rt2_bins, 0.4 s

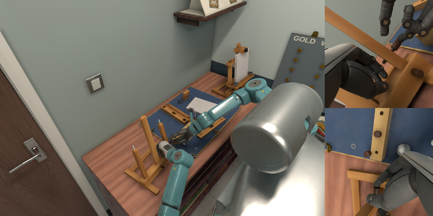R 538 -124 903, 61 75 -26, -1 -33 -94, 10, tips 15 29 124, 15 64 125, 7 44 74. L 532 -37 868, 39 4 -92, -90 23 -37, 4, tips 15 -40 123, 23 -58 125, 6 -58 125. Base. Camera 67 376 1696, 56 -53 -64, -72 -69 -6

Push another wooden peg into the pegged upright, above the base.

0 127 135 128 128 128 128 228 128 128 128 127 128 129 128 128 128 128 128 128 128 128 128 164 128 129 128 128 128 128 128 128 128 128 128 128
